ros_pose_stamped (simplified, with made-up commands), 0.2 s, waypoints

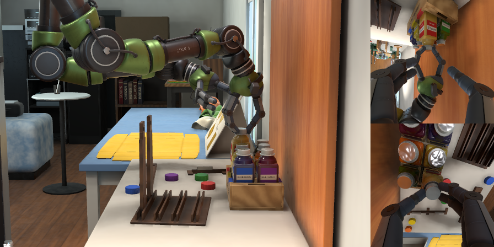R 590 58 175, -10 -1 -100, -95 -29 10, 20, tips 0 -19 145, 12 19 146, -12 18 146. L 545 153 233, 48 -75 -47, 86 51 6, 57, tips 0 37 145, 12 -36 147, -12 -37 146. Base. Camera 475 -1487 425, -2 99 -15, 100 2 0
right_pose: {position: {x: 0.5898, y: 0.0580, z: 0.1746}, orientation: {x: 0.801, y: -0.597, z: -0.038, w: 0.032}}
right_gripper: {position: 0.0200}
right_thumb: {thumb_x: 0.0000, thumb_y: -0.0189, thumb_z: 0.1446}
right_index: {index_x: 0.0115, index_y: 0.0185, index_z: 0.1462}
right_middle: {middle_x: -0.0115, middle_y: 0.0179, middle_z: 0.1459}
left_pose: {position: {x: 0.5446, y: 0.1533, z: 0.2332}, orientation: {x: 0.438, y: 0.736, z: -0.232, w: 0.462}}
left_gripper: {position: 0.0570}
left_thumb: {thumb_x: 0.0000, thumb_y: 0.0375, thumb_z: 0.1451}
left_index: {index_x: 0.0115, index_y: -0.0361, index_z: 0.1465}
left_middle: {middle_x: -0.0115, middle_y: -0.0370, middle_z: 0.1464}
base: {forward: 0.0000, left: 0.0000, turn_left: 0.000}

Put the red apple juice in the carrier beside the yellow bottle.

right_pose: {position: {x: 0.5891, y: 0.0576, z: 0.1644}, orientation: {x: 0.800, y: -0.598, z: -0.034, w: 0.033}}
right_gripper: {position: 0.0045}
right_thumb: {thumb_x: 0.0000, thumb_y: -0.0014, thumb_z: 0.1382}
right_index: {index_x: 0.0115, index_y: -0.0002, index_z: 0.1376}
right_middle: {middle_x: -0.0115, middle_y: -0.0001, middle_z: 0.1383}
left_pose: {position: {x: 0.5449, y: 0.1531, z: 0.2334}, orientation: {x: 0.438, y: 0.737, z: -0.235, w: 0.458}}
left_gripper: {position: 0.0577}
left_thumb: {thumb_x: 0.0000, thumb_y: 0.0377, thumb_z: 0.1451}
left_index: {index_x: 0.0115, index_y: -0.0365, index_z: 0.1466}
left_middle: {middle_x: -0.0115, middle_y: -0.0366, middle_z: 0.1465}
base: {forward: -0.0002, left: 0.0007, turn_left: 0.000}
